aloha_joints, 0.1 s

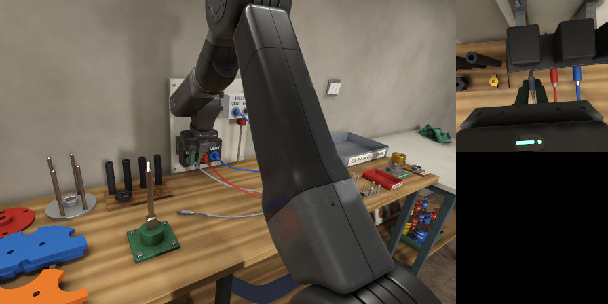R joints -2 49 69 1 42 -4, 721 -40 989, 33 3 -94, 8 -100 0, 13. Torso joints 520. Camera -17 212 1360, 82 -42 -39, -43 -90 7
[-0.032, 0.859, 1.210, 0.025, 0.736, -0.064, 0.12, 0.520]

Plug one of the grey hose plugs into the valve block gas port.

[-0.034, 0.874, 1.183, 0.023, 0.749, -0.060, 0.00, 0.520]
